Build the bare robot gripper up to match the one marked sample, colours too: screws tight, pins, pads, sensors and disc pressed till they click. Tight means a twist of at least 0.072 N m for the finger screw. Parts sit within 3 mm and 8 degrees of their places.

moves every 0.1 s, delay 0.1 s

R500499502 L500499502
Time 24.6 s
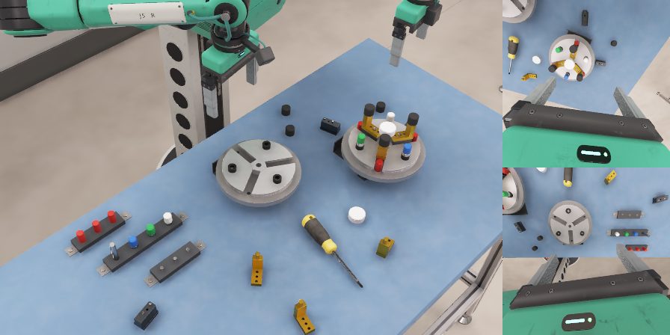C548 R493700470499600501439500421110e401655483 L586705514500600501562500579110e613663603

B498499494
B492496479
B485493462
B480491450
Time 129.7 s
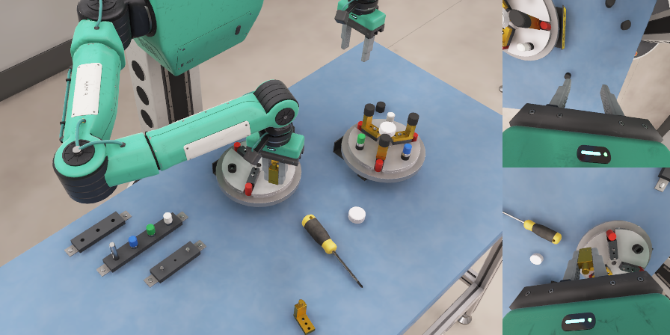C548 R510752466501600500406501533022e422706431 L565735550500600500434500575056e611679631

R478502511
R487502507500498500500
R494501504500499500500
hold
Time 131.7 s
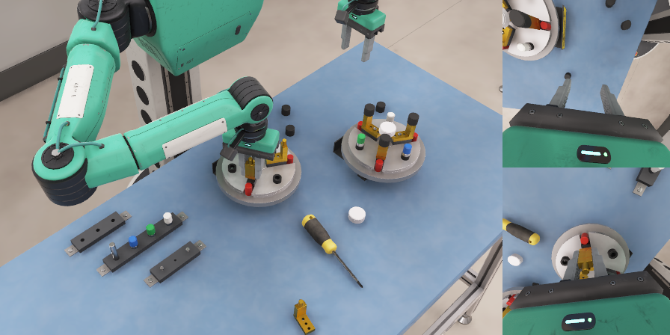C548 R502755470500600501405500531022e417708431 L565735550500600500434500575056e611679631

R499505500
R499505500499500500500
R499504501
R499504501
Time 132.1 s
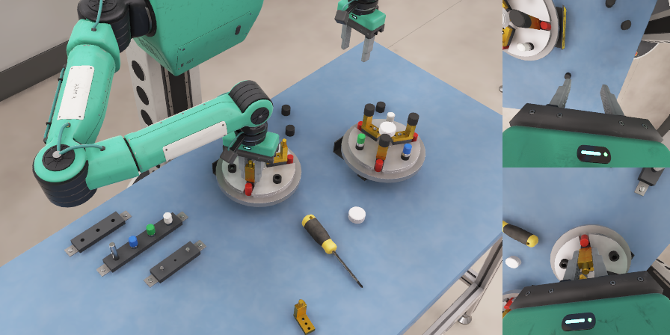C548 R502758470500600500405500531022e417709431 L565735550500600500434500575056e611679631

R500503501
R500502500
R499502500500500500500
hold
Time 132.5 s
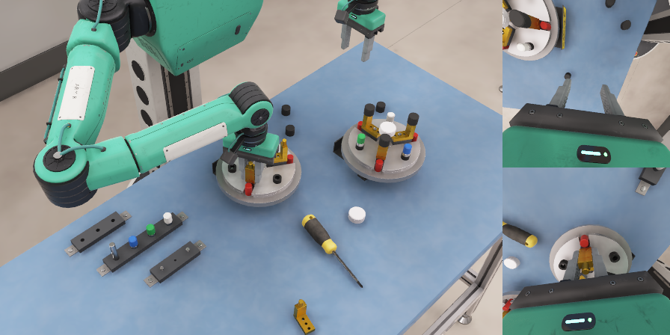C548 R502759470500600500405500531022e417710431 L565735550500600500434500575056e611679631

hold
hold
R499500500
R499499500500500500512
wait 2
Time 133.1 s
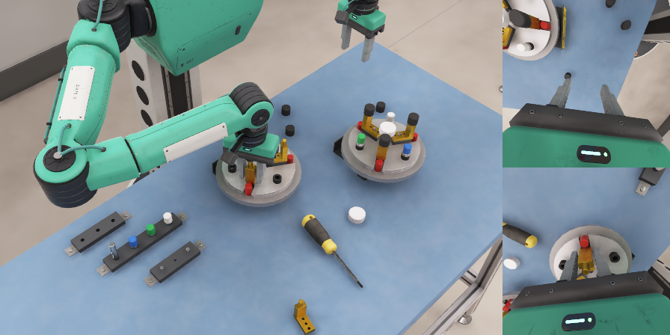C548 R502759470500600501405500531034e417710431 L566735550500600500434500575056e611679631

hold
R499498501
R499493501
R499484501
R499471501e502484498
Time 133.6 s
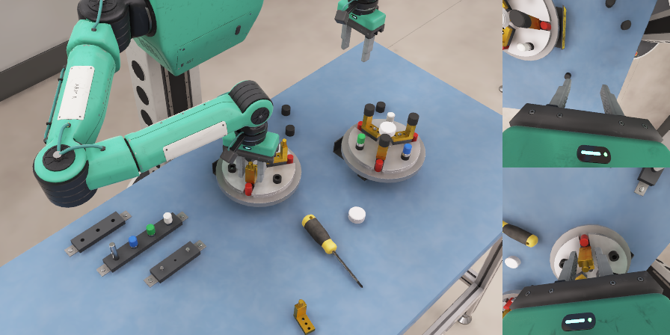C548 R502755470500600501405500531034e417708431 L565735550500600500434500575056e611679631

R500460498500499499500e504478499
R504457488500496499500
R508463476500492500500
R513483460500488501500
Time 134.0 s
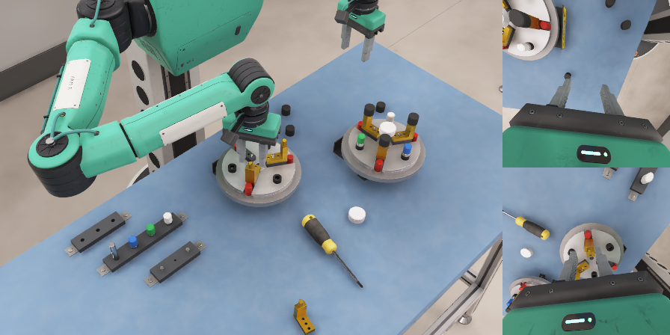C548 R503740466501600500404501527034e418701430 L565735550500600500434500575056e611679631

R517504449500484501510
R518518445500483500500
R518523444499483500500
R517524445499482500500
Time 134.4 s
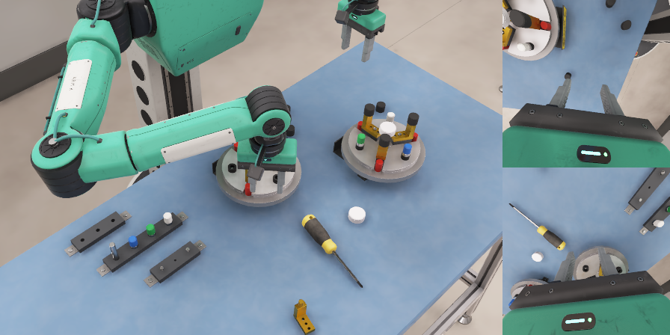C548 R511743444500600501400500504044e419701430 L566735550500600500434500575056e611679631

R518524445499482499500
R518523444499483499500
R518522444499483500500
R517520448499483500500
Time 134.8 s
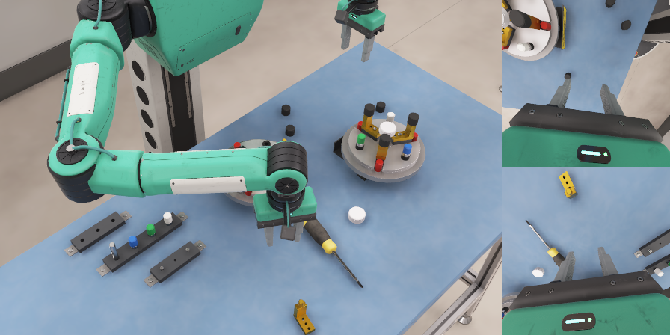C548 R519753419500600502402501478044e425705431 L565735550500600500434500575056e611679631

R515518453499485500500
R512514462499488499500
R510511471498491499500
R506508480498493500500
